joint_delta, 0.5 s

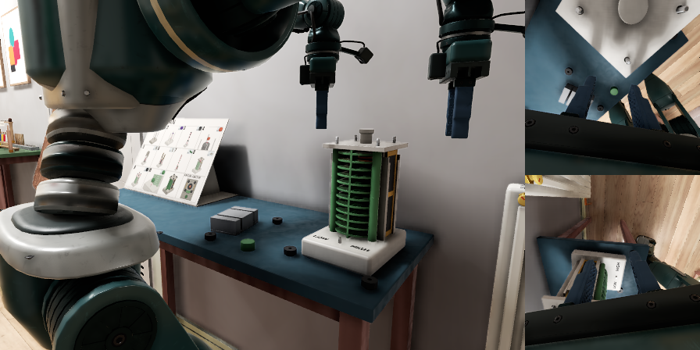R joints 124 74 -121 115 -81 88 -77, 388 -348 261, 1 0 -100, -90 -44 -1, 46. L joints 111 -3 -102 88 -69 78 34, 377 -99 268, 1 0 -100, -80 -60 0, 46. Torso joints 398. Base. Camera -184 -521 285, 67 72 -18, 73 -68 0

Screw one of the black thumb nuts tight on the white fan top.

R404518476646398408224500 L497617384788391349897500 B500500500
